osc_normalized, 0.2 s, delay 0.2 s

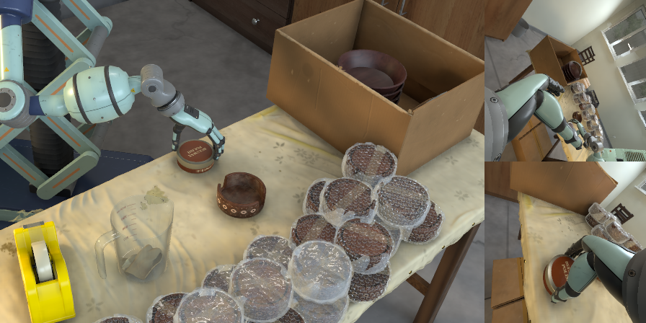R 519 -420 37, 0 -1 -100, 100 7 -1, 87, tips 14 -2 125, 21 99 126, 4 101 125, -13 98 122. L 442 45 363, 5 -99 -12, -92 -10 39, 96, tips 15 12 123, 21 -106 124, 4 -106 125, -13 -107 122. Camera 630 -1626 1061, 0 75 -66, 99 7 9

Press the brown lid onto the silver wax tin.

[-0.001, -0.001, -0.032, 0.000, 0.000, 0.000, -0.50, 0.000, 0.000, 0.000, 0.000, 0.000, 0.000, 0.000, 0.000, 0.000, 0.000, 0.000, 0.000, 0.000, 0.000, 0.000, 0.000, 0.000, 0.000, -1.00, 0.000, 0.000, 0.000, 0.000, 0.000, 0.000, 0.000, 0.000, 0.000, 0.000, 0.000, 0.000]
